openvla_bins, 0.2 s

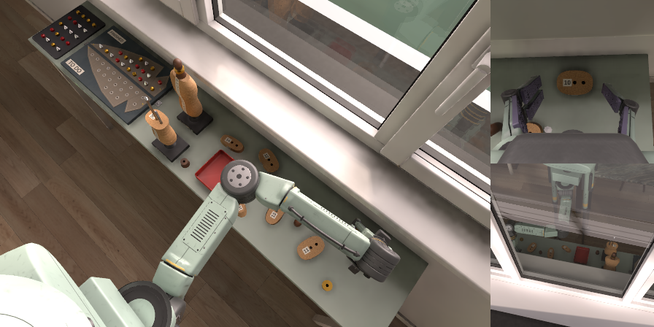R 371 222 911, 31 3 95, 72 64 -26, 101. Base. Camera 1006, -2 -40 -92

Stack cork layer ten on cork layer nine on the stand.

130 129 128 128 128 128 214 128 128 128
